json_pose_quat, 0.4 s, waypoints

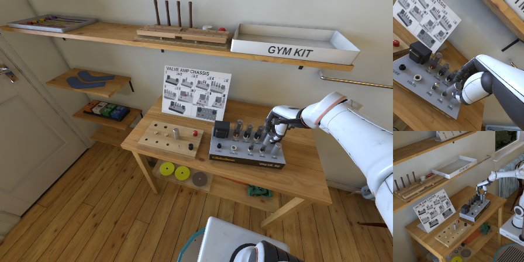R 528 14 188, 5 2 -100, 97 25 5, 18, tips 21 47 176, 33 87 178, 8 87 178, -15 61 79, -31 60 72. Base. Head 19 47. Camera 16 182 680, 64 22 -73, 32 -95 0
{"arm": {"position": [0.528, 0.014, 0.188], "rotation": [0.014, 0.611, 0.792, 0.021], "gripper": 0.018, "thumb": [0.021, 0.047, 0.176], "index": [0.033, 0.087, 0.178], "middle": [0.008, 0.087, 0.178], "ring": [-0.015, 0.061, 0.079], "little": [-0.031, 0.060, 0.072]}, "base": [0.000, 0.000, 0.000], "head": [0.329, 0.824]}

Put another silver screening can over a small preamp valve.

{"arm": {"position": [0.528, 0.014, 0.162], "rotation": [0.013, 0.611, 0.792, 0.021], "gripper": 0.004, "thumb": [0.023, 0.080, 0.163], "index": [0.031, 0.069, 0.172], "middle": [0.008, 0.070, 0.170], "ring": [-0.015, 0.062, 0.079], "little": [-0.030, 0.059, 0.072]}, "head": [0.328, 0.824]}
